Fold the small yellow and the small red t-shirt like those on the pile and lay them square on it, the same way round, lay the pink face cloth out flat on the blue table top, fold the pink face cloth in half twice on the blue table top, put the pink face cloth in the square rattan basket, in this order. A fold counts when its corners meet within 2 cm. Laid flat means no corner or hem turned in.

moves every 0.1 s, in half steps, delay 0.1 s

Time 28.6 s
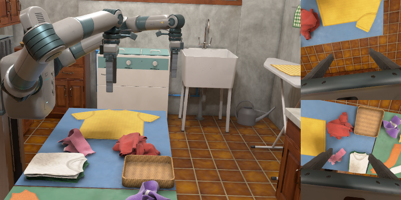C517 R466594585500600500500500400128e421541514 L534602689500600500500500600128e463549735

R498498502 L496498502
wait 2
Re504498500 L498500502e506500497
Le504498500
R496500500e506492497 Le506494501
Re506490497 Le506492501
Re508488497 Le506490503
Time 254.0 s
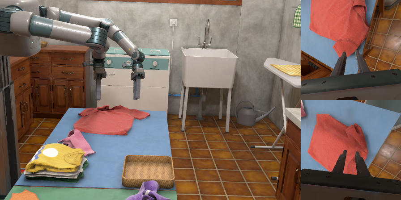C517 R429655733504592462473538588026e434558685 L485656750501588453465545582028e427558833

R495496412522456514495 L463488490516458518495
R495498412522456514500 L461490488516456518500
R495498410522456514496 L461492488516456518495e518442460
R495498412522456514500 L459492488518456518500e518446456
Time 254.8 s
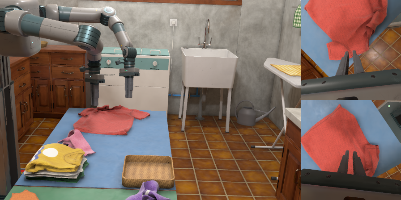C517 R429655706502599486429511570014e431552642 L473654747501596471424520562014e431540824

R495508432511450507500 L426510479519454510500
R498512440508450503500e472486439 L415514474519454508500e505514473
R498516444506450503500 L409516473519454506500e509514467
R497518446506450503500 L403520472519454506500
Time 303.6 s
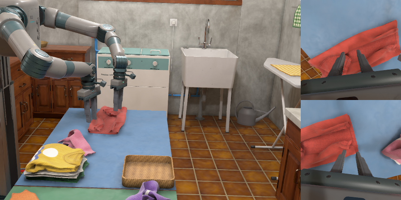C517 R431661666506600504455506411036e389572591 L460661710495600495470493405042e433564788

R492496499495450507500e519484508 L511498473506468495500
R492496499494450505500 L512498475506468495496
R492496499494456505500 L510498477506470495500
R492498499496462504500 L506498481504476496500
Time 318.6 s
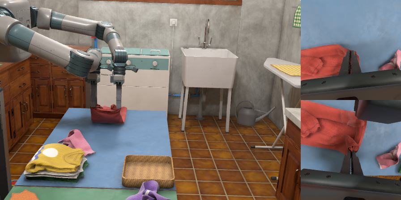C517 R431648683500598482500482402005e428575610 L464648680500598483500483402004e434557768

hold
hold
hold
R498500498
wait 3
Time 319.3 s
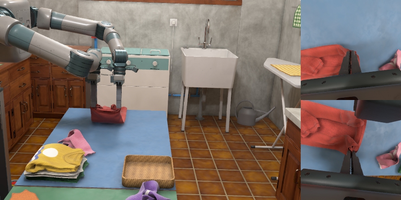C517 R431648682500598483500483402005e428575610 L464648681500599483500483401004e434557768

B500501500
B500508500
R498498500 B500520500
B500535500
B500547500
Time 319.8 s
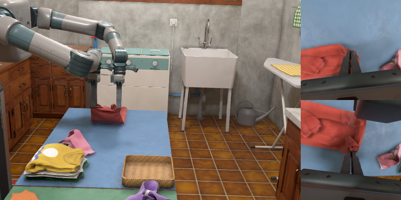C517 R431649685500599483500483401005e428575614 L464648683500599483500483401004e434557772

B500555500
B500559500
B500559500
B500555499
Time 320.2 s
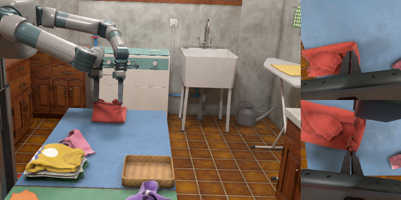C517 R431648709500598482500482402005e428575637 L464648708500598483500483402004e434557795

B500546500
B500535500
B500521500
hold
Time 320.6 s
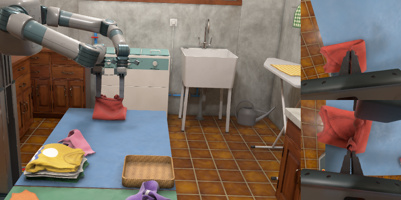C517 R431648730500598482500482402005e427575657 L464648729500598482500482402004e434557815

hold
hold
hold
hold
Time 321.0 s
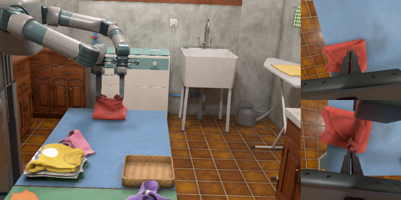C517 R431648730500598483500483402005e427575658 L464648728500599483500483401004e434557816

hold
hold
hold
hold
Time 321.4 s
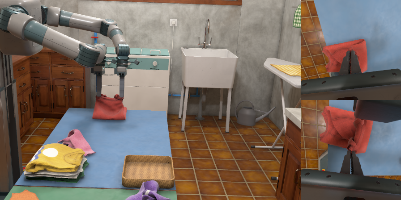C517 R431648731500598482500482402005e427575659 L464648730500598483500483402004e434557817

hold
hold
hold
R499502506498500500500 L499502506498500500500
R499506512494500501500 L499506512494500501500
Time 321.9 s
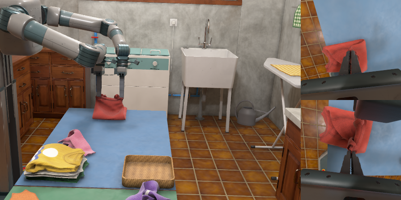C517 R431648731500598483500483402005e427575658 L464648729500599483500483401004e434557817

R500516524490500499500 L500516524490500499500
R504524538484500500500 L504526536484500500500
R503534550478500498500e517494605 L505534548478500498500
R506540560474500499500e517488625 L506542556474500499500
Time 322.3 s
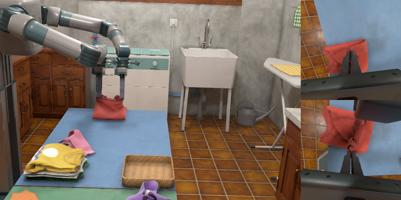C517 R432651734500598478500478402005e428576665 L465650732500598479500479402004e432560822

R508546561472498499500 L506548560472500499500
R506550560472498499500e500498639 L506552558470500499500
R508554556472500499500e492498640 L507554554470500499500
R507554552474500499500e484506636 L507556550470500499500
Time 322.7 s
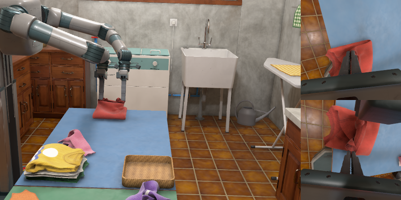C517 R433658743500593464500464407005e430576685 L466658741500594465500465406004e427568836

R506550544476500498500 L506552544474498501500
R506542536480500498500 L504546538478498500500
R503532526486500497500 L503532526484500500500
R502522516490500499500 L502522516490500499500
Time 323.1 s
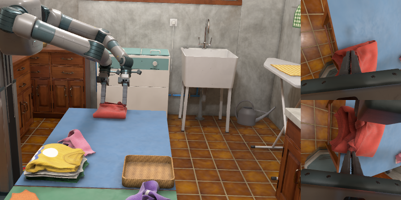C517 R434666751499587451500451413005e427577705 L467666748500587451500451413004e420577845

L501512506
hold
R498500500500498498500
hold
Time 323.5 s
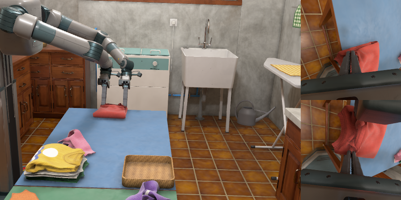C517 R435669753500585447500447415005e425579711 L468669751500585447500447415004e417580847

hold
hold
hold
hold
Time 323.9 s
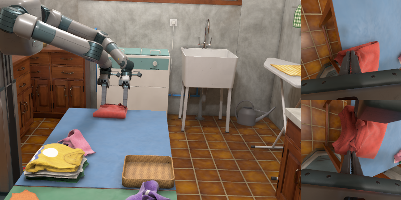C517 R435669753501585447500447415005e425579711 L468670751500585447500447415004e417581847

L498498496
R500498496 L497496494
hold
hold
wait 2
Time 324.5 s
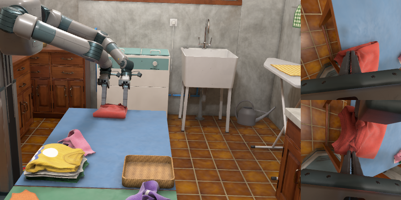C517 R435669753501585447500447415005e425579711 L468669750500585447500447415004e417581847

R498496496 L498496496
R497496494500500500508 L497496494500500500509
R497494492 L497494492
R497494492 L497494490500500500511
R497494490 L497494490
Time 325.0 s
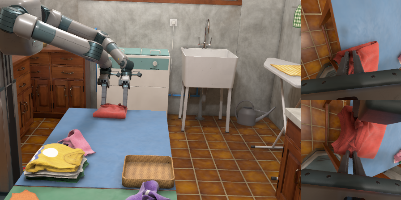C517 R435669752501585447500447415013e425579710 L468669750500585447500447415013e417580847

R497494492500500500507 L497494492500500500505
R498492496 L498492498
R498490504 L499488506
R500482516 L498482518
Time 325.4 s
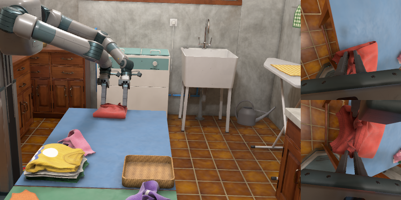C517 R435668751501585447500447415020e426578709 L467669749500585447500447415020e418580846

R499476528 L499474528
R497470534 L497470534
R498470536 L498468536
R497474530 L497474528
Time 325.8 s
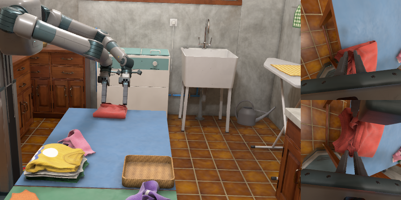C517 R435665755500585447500447415020e425577712 L468665752500585447500447415020e417578850

R498480522 L498480520
L497488510
R498492504 L498492504
hold
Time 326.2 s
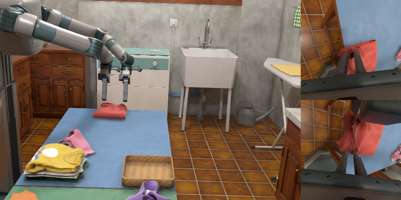C517 R435662759500584446500446416020e425575716 L467662757500585447500447415020e416576854

hold
hold
B500501500
B500508500
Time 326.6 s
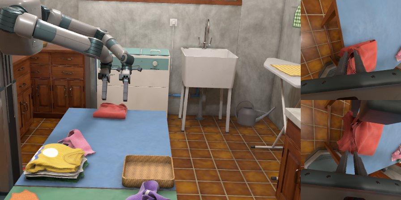C517 R435662760500585447500447415020e425575716 L468662757500585447500447415020e416576854

B500522500
B500536500
R497500508500500500500 B500546500
B500551500
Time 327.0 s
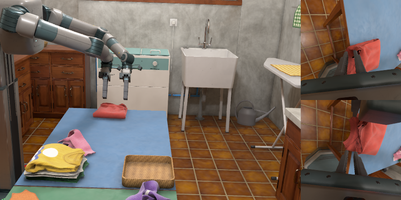C517 R435662770500585447500447415020e425575725 L467662767500585447500447415020e416576862

B500550500
B500542500
B500530500
B500515500
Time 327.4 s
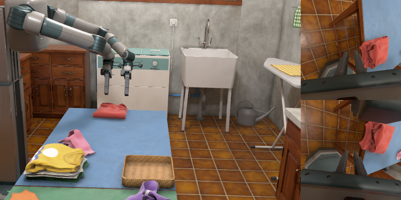C517 R434662792500585447500447415020e425575745 L467662789500584446500446416020e415576883

hold
hold
hold
hold
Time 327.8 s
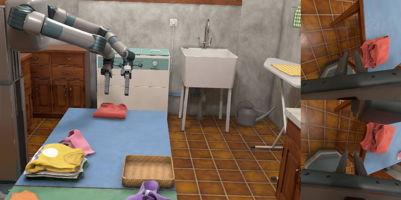C517 R435662792500585447500447415020e425575748 L467662789500585447500447415020e416576886

hold
hold
hold
hold
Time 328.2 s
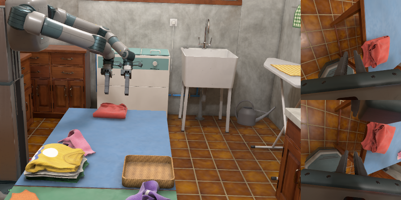C517 R434662793500585447501447415020e425575749 L467662790500585447500447415020e415576887

R496498496500504498500
R494496499499508494500 L500496498
R490494497499514488500 L502494496498500500500
R487494495500522482500 L503492494496500500504
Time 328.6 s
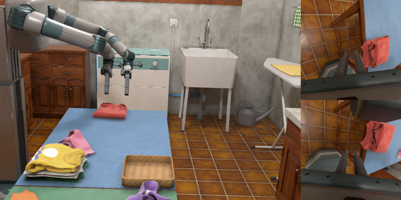C517 R434662793500585447497447415020e425575749 L468662790500585447500447415020e415576887

R483492492500530476500 L505492489494500499500
R481490490499536472500 L507492489494500499505
R479490490499540470500e504488502 L507490487494500499500
R479490490499540468500e504482504 L507490489494500501500
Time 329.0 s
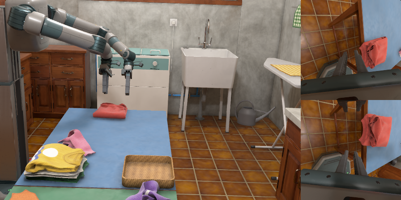C517 R432661792503584446477448418020e425575748 L469661789500583444500444417025e415577887

R477490490499542468500e504484504 L507490487494500501500
R477490490499542468500 L507490487494500501504
R477490488499542468500e502492502 L505492485494500499500
R479490488499540468500e503482510 L505492485492500499504
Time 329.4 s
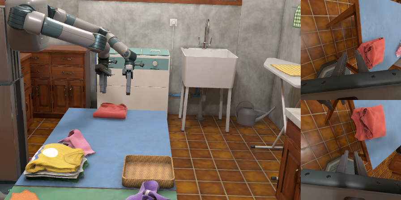C517 R429660791505583445451454426020e426573748 L470660787500581442500442419029e415578886

R479490490499540468500e503480510 L505494485
R481492490501540468500 L505496485494500499506
R483494490501540468500 L503498486494500501500
R487496489503540466500 L500500484492500501506
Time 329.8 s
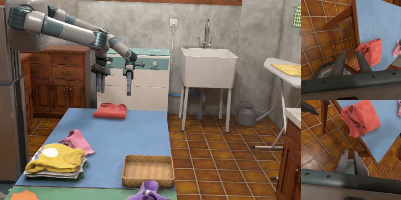C517 R426658789508582443429465439020e426571749 L471659785500579439500439421039e415579885

R489498489503540466500 L498502484
R489498489503540466500 L498502484494500499506
R489498489503540466500 L498502482494500499500
R489498489503540466500 L498502482492500499506
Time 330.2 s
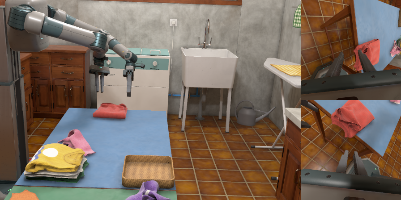C517 R424658788510581442412480457020e426571749 L471660783500577436500436423051e415581884

R489498489503540466500e499490510 L498504480
R489498489501540466500e499484514 L496506482494500501506
R491498489503538466500e499486514 L496506480494500501500
R491500489503538466506 L494506482492498499506
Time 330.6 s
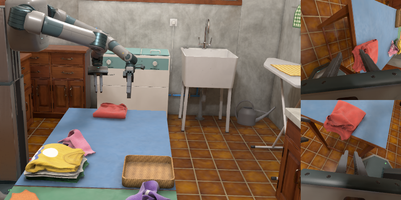C517 R423658786513579440403498477020e426571749 L471661780500574433500433426063e414583883

R495500486503538466500 L496504480492498499500
R496500484503538466507 L494504482494500499506
R498502484503538466500 L496504480494500501500
R500504482502538464505 L496506482496500500506
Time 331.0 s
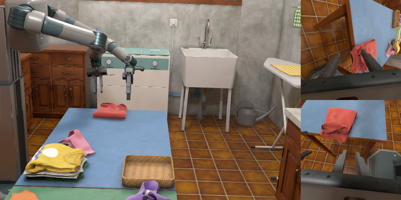C517 R422659785515577439402517498032e426571750 L471662777500572430500430428075e413586882

R502504482500538464500 L494506481496500500500
R502504480500538464506 L492506481496500498506
R502504480500538464500 L492506481
R502504480502538464505e498506502 L492506481496500500506
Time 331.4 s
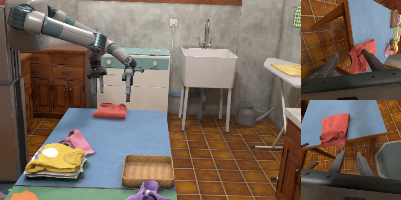C517 R423660782517575436408536518043e425573750 L470663775500570428500428430087e413588880

R502504480502538464500e498502504 L494504481
R504504479502538464511 L494506481498500500506
R506506479502538464500 L494506482498500498500
R510508475502536464515 L492506483498500498506
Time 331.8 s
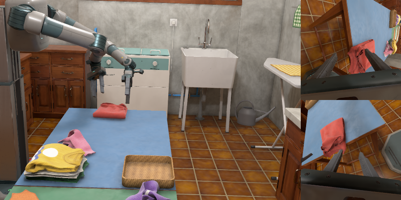C517 R423660779517572433423553536059e425573750 L470664772500569427500427431099e413590879

R513512471502536464500 L492506483496500500500
R517512468502536462514 L492506481496500500506
R521514466502536462500 L492506481
R522514464502536462515 L492506481496500498506
